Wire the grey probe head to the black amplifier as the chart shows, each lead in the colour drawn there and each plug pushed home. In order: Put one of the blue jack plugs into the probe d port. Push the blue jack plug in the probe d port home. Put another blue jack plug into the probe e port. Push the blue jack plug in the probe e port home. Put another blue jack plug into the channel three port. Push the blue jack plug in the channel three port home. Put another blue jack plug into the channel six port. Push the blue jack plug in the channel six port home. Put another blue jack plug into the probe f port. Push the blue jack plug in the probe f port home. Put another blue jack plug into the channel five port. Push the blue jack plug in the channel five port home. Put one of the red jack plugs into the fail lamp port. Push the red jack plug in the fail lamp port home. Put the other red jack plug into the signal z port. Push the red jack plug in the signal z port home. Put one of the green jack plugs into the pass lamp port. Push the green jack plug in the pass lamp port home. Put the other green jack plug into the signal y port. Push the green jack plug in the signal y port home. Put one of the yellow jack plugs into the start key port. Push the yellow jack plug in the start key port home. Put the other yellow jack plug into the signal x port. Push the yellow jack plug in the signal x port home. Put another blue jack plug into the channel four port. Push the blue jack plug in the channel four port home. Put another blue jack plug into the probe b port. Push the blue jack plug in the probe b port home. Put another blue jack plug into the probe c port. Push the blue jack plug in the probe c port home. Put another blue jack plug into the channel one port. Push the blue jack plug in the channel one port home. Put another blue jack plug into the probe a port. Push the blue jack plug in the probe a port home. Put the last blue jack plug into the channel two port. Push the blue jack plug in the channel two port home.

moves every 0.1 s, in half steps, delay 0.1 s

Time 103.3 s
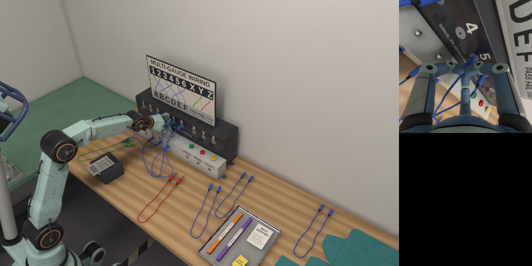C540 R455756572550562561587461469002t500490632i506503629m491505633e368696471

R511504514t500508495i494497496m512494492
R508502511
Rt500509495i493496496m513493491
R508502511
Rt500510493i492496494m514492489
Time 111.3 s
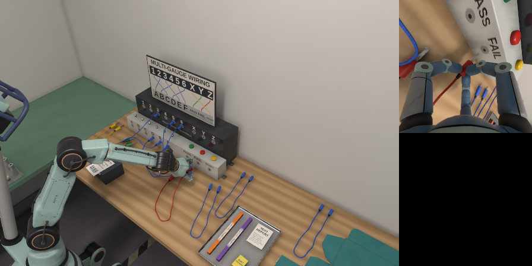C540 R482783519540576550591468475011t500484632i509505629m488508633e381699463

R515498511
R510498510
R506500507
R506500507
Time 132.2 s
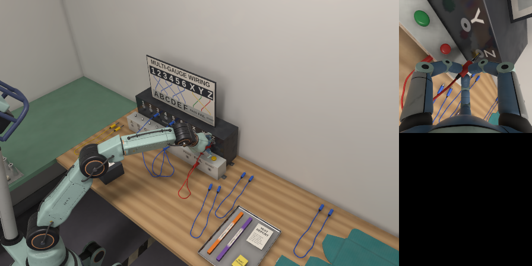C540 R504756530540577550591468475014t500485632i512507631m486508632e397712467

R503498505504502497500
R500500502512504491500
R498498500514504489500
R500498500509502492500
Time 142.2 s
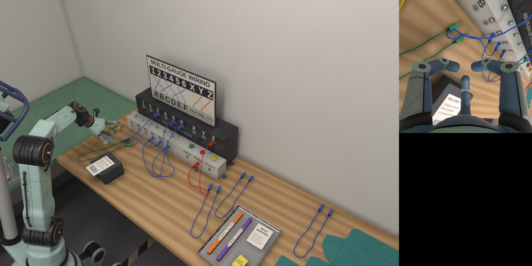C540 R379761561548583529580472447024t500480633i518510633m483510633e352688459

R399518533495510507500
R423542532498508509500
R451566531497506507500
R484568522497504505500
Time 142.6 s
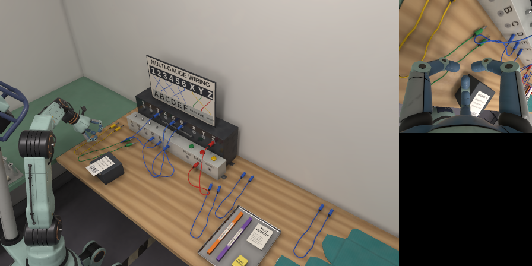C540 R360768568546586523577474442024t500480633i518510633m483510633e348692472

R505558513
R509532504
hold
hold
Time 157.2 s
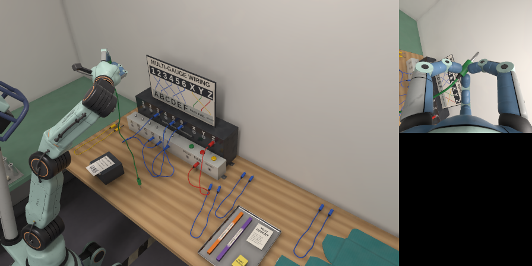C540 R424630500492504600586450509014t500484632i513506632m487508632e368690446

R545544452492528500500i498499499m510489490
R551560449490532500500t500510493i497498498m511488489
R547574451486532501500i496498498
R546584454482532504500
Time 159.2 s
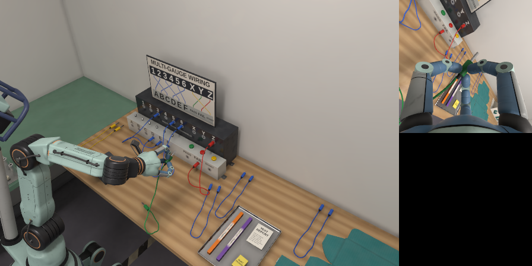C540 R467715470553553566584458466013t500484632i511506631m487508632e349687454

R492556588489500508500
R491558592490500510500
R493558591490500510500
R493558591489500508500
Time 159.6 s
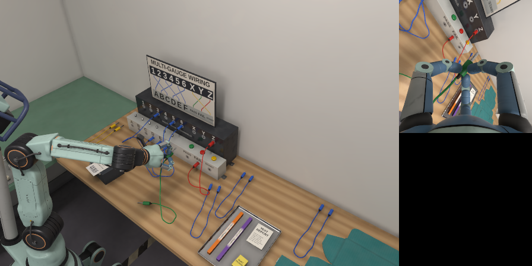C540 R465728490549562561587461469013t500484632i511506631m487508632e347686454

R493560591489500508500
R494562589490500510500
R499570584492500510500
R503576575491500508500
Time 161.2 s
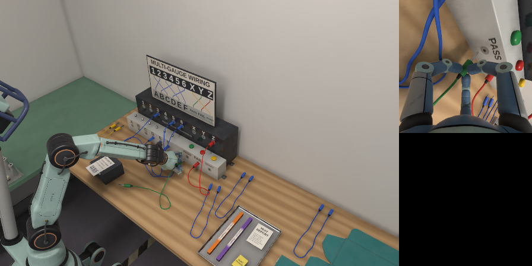C540 R468784530540576550591468475011t500485633i509505629m488509633e373696464

R502498500
R509496502
R511494504
R511494504
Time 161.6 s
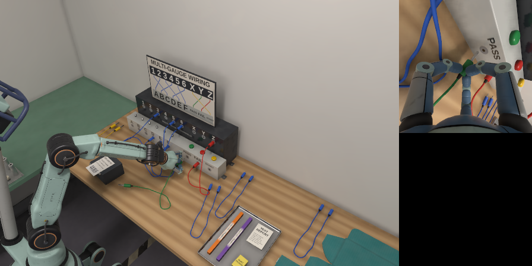C540 R469783530540576550591468475010t500485633i508504628m488509633e373696464

R509496502
R509498504
R508498507
R506500509
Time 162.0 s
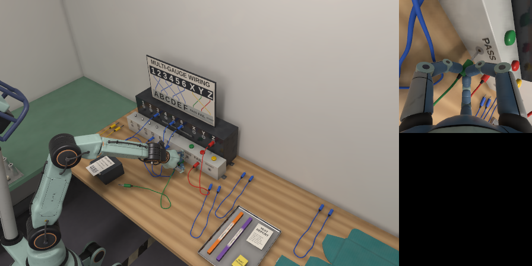C540 R471782531540576550591468475010t500485633i508504628m488510633e375697465

R506500507
R506500507
R504500507504502497500t500508495i497499499m510492493
R499502506511506494500
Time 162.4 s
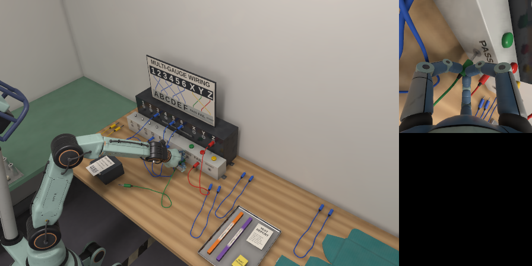C540 R472782533541576550591468475010t500485633i507504628m488510633e376698466

R496502503512510491500
R498500500509508492500
R499500504505504495500
R502500508505502495500
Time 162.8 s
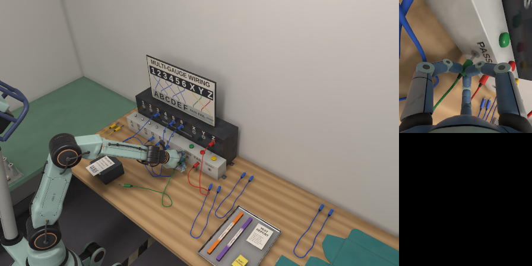C540 R472782534548570553588465467009t500485633i507504628m489510633e374697465

R504502509507504494500
R506500511509506494500t500510494i496497498m511490491
R506500511507506494500t500511493i495497498m513489490
Rt500512492i494496496m514488488
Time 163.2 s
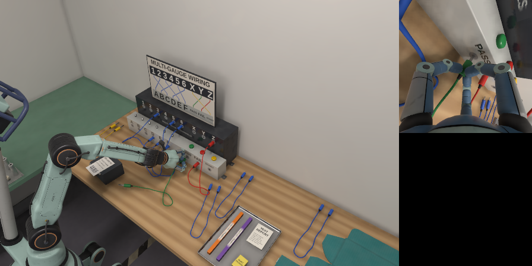C540 R473782536552565555585464463009t500485633i506504627m489510633e374697466

Ri494496496
hold
hold
R498500500
R498500498i495497497
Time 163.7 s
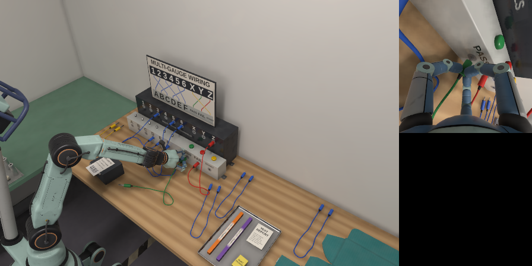C540 R473783536553565555585463462008t500485634i506503627m489510634e374697466

R498500498t500508494i498499500m510491491
Rt500501497i506503504m501496496
Rt500496500i511506506m495499499
Rt500495500i512507506m494500499
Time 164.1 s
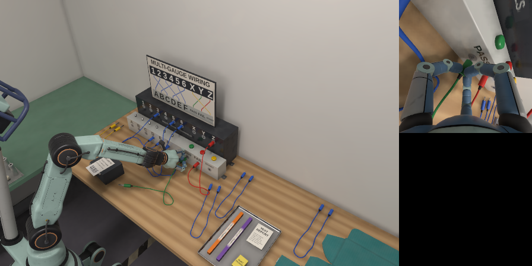C540 R473783536553565555585463462010t500485633i507504628m489510633e374697466

Rt500495499m494500499
Rt500498499i503502501m495500499
Rm499500500
hold
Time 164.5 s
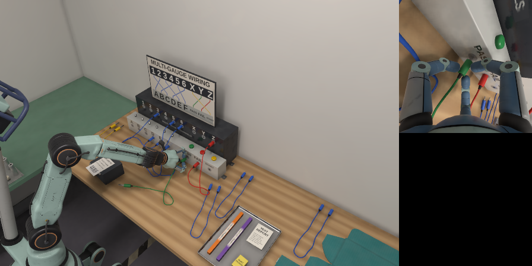C540 R473783536553565555585463462024t500480632i517510632m482510632e374697466

R495502495498496500500
R492504489498490500500
R491506486500486498500
R491508488500488498500
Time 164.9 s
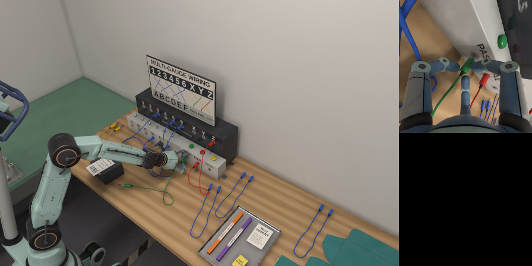C540 R471783534550565558587462468023t500480632i517510632m483510632e374696465

R492506493
R497502496500498500500
hold
Rt500505500i496498500m504498500
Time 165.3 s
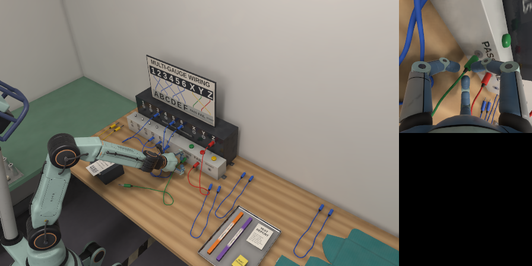C540 R470784533548565559588462470023t500480632i517510632m483510632e373696464

hold
Ri496498500m504498500
Rt500504500i499500500m504497500
Ri501500500m504497500
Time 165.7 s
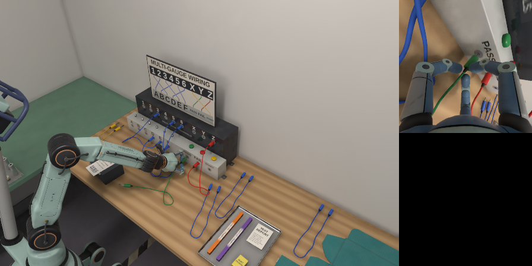C540 R470784533548565559588462470014t500486632i514508633m487508633e373696464

Rt500504500m504497500
Rt500504501m504498500
Rt500504500m505498500
Rt500504500m501500500
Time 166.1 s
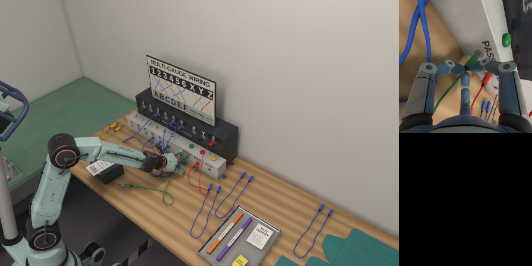C540 R470784533548565559588462470009t500490633i515508633m491505633e373696464

Rt500503498i494497497m505497496
Rt500504497i492496496m507496495
Ri494497497m506496496
hold
R502500502t500503498
R503498504
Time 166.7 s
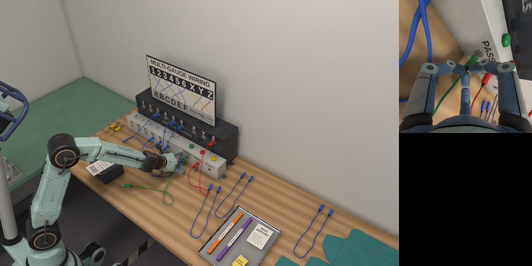C540 R470784533548565559588462470007t500491633i513508632m491505633e373696464

R504500507
R506500509
R508502511
R511502512
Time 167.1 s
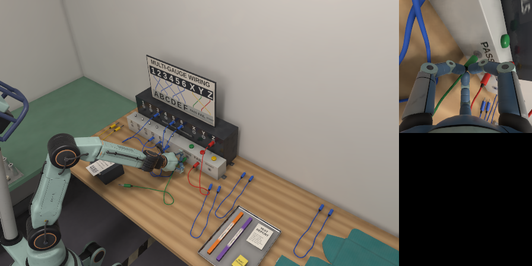C540 R471783533548565559588462470007t500490632i512507631m491504633e374696465

R511502514
R511502514
R512504516t500505498i496498499m508497496
R512504518t500506497m508496495
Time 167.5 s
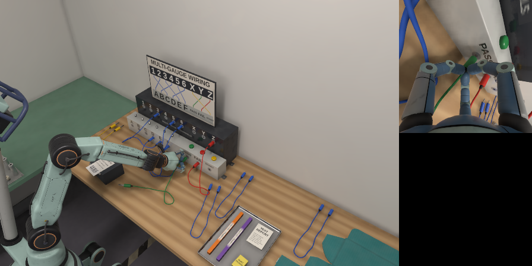C540 R472783535548565559588462470006t500490632i511506630m491504633e375697465

R512502516
R512504516i495497498m509496494
R509504512
Rt500507496i494496497m510495493
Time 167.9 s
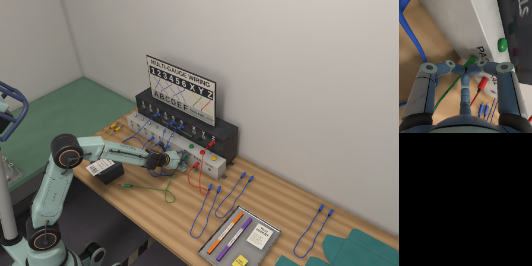C540 R473783536548565559588462470006t500490632i511506630m491504632e376698466

hold
Rt500508495i492496496m511494492
R506504511
R501502506t500509495i491495495m513494491
R498502500
R498502498t500506497i494496497m509496494
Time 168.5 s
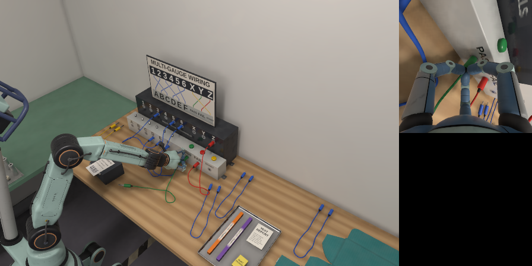C540 R473783536548565559588462470004t500491632i510506629m491505632e375697466

Rt500498499i500500501m501499498
Rt500493501i507504504m495502500
Rt500493501i507504504m494502500
Rt500494501m494502500
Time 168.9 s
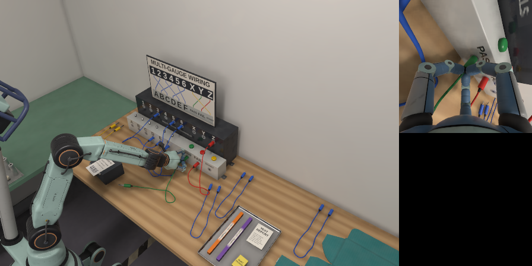C540 R473783536548565559588462470011t500486632i510506630m488507632e375697465

Rt500498500i505503503m497501500
Ri505503504m500501501
R500500500t500496500i509505504m497502501
R495496495t500496500i510506504
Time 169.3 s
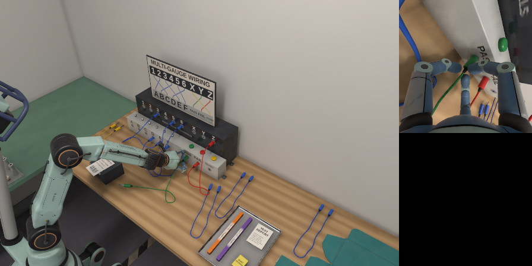C540 R472783536548565559588462470018t500483632i515509633m485508633e375697465

R489488488500498500500i504502500
R481472479498492500500i499500499
R475464470496482503500
R461466461495462503500i498499499
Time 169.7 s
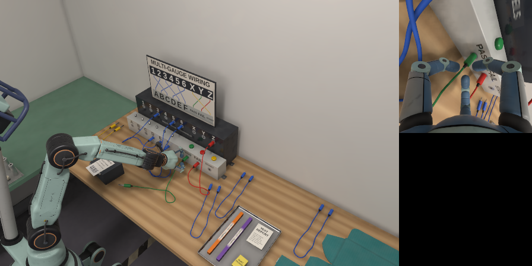C540 R469778532544566561590462476025t500480632i518511633m483510633e371694462

R448474458493446504500
R447484462491440504500
R448494466489436504500
R449502470489436504500
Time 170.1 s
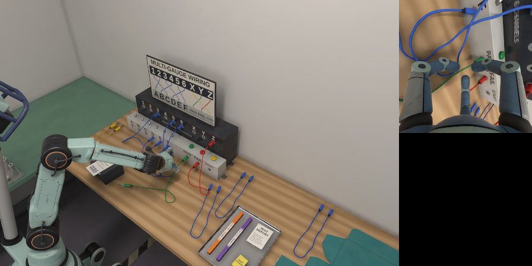C540 R457774523514570570592464518025t500480632i518510633m483510633e371693459

R449502470488436502500
R449500470488436500500
R449502472487438499500
R447502472489438498500
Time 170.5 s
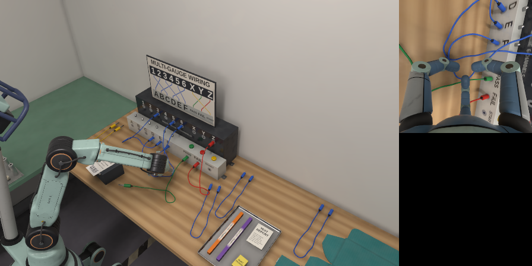C540 R444775517483576562573467560025t500480632i518510633m483510633e375695459

R447500472489436498500
R447500472491436496500
R445500473491436494500
R446500475491436494500
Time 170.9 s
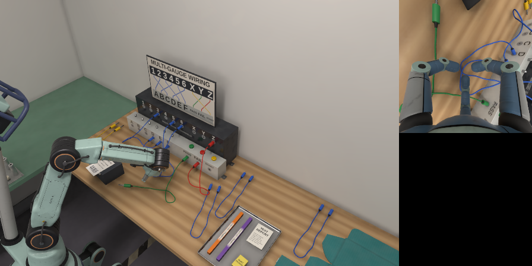C540 R432774510461581544537470588025t500480632i518510633m483510633e376696460

R446500475492436493500
R446504475494438493500
R448508476494440491500
R458516484494450493500
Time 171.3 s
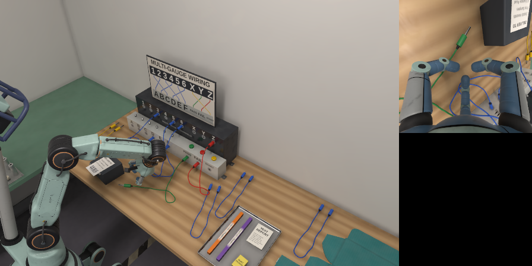C540 R420775503451585519492473596025t500480632i518510633m483510633e373695461

R470520492497466496500
R485516497500482498500
hold
R500500500
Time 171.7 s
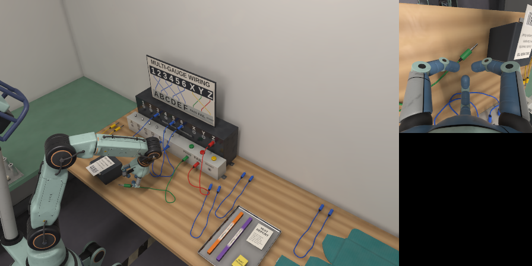C540 R416778502451586511476475594025t500480632i518510633m483510633e371694462

hold
R496502501
R482518504500496500500
R469534508500492500500
R463542510500492500500
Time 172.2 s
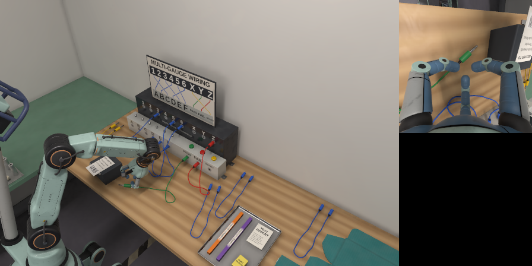C540 R412782503450586509473475593025t500480632i518510633m483510633e370694462

R467542507500492500500
R480538504
R494532501
R498526500
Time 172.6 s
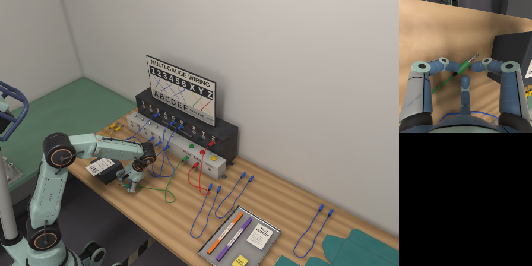C540 R408790504450586507470475592025t500480632i518510633m483510633e371695463

R498520500t500505500i496497500m505497499
R500510500
R502508500i496498501m505497500
R502510500t500499500m500501500
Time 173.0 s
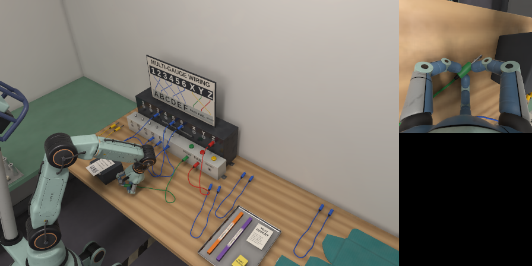C540 R408792504450586508470474592020t500483633i518510632m486508633e371695464

Rt500500499i499500500m501499499
R500512502t500503498i495497498m505496496
R500512502
Rm504497497
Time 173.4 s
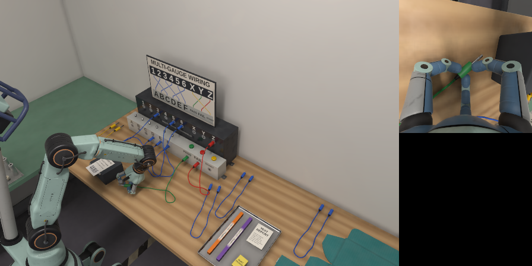C540 R408792504450586507470474592019t500484632i519510631m487508632e372695464

Ri493498499
Ri493497498m504497498
Rt500504498i492497497m505496497
R500508500
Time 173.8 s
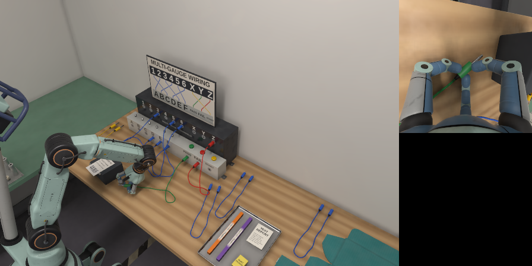C540 R408793504450586507470475592018t500484632i518510630m488508632e372695464

R500496500t500505498i492496498m506496497
R500480502t500505497m507495496
R500466500500504498500t500506497m507494495
R500460498499510496500t500507496i498499500m507492494
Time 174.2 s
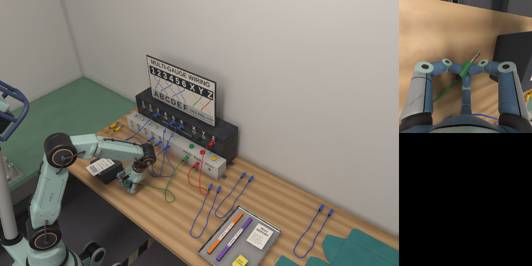C540 R408789504451587508471475592013t500484632i512507629m489509632e370694463

R498458498498524492500i499499501
R498454498498540490500
R498446498498552492500m507491494
R499438496499554496500t500507495m507490493
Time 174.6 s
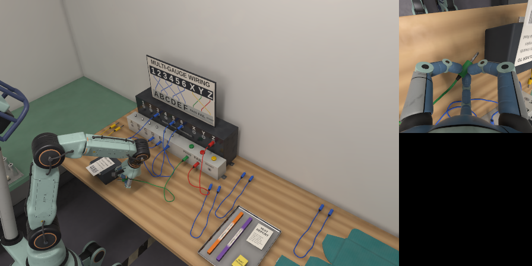C540 R408779504460590519495478597012t500485632i511506629m489509633e360689457

R500418498500544500500t500508494i498499499m509489491
R500400500501530504500t500509494i497498499m510488490
R511392504503526505500i498499500m508489491
R526400507503530505500i497498499m509488490
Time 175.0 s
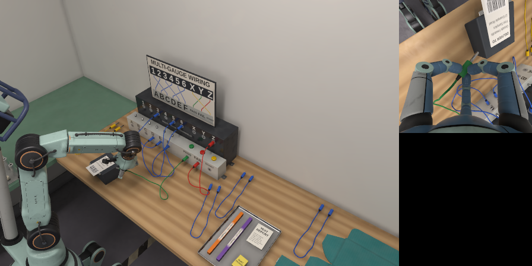C540 R409758504466589530522477595012t500485632i511506629m489509633e351687453

R553422518505540505500t500510493m510487489
R577450527507550505500
R595474533507554505500
R601490536507554505500m509486489
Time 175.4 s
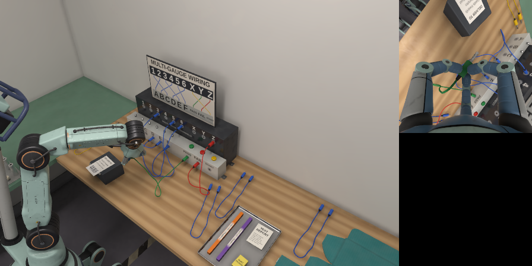C540 R424746510476587543555475580012t500485632i511506629m489509633e357688455

R602500538509554504500
R601502536511556502500
R604502538510556500500i498499500
R604502538508556498500
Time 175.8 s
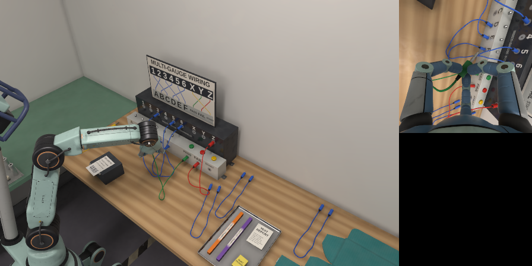C540 R447745518494583555582473550012t500484632i511506629m489508633e367692458

R602502540508556498500
R602502540510556498500
R602502538509554496500i499499501m509485489
R602506538509554494500
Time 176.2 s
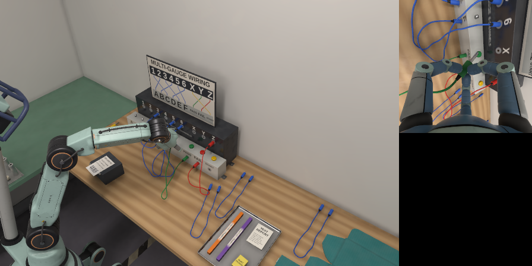C540 R469745526517581557595472511012t500484632i511506630m488508633e376696461

R594520542509554494500
R582534540507548494500
R556546531505532495500i500500501
R531550522503518495500
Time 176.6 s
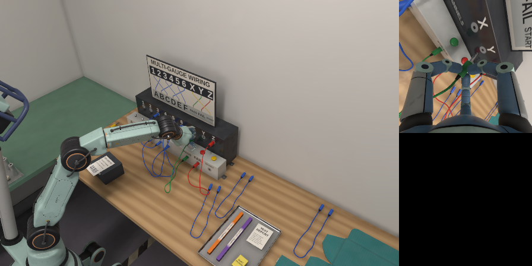C540 R487752534537577551593469479012t500484632i511506630m488508633e384702466

R510534510
R501514504500504498500t500509493i503500502m508488490
R500502500t500508494i503501502m507490492
Ri503501502
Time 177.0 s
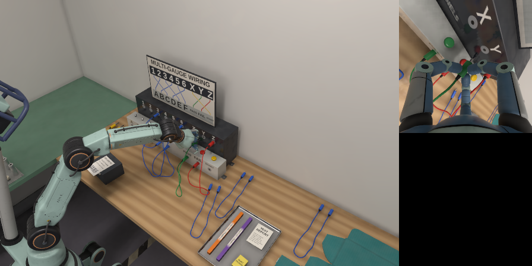C540 R488756536541577550591468475013t500484632i512506631m488508633e384702467

Rt500509494m508489492
hold
hold
hold
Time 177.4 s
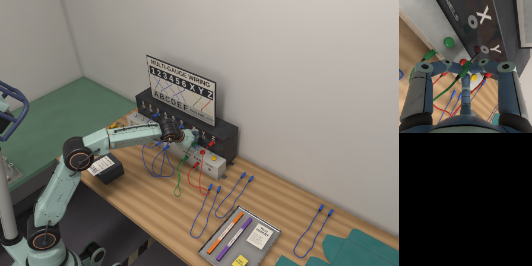C540 R488756536541577550591468475014t500484632i514507632m488508633e384702467

hold
R509502504
R516502509
R518504508
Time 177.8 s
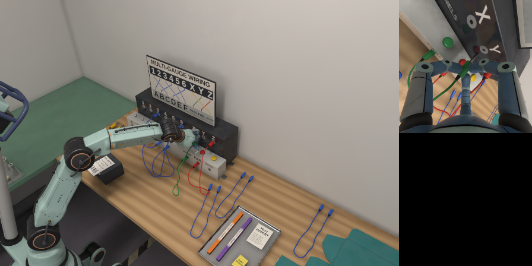C540 R490756536541577550591468475014t500484632i514507632m488508633e386704468

R514502507
R509500506
R508500509
R506500509
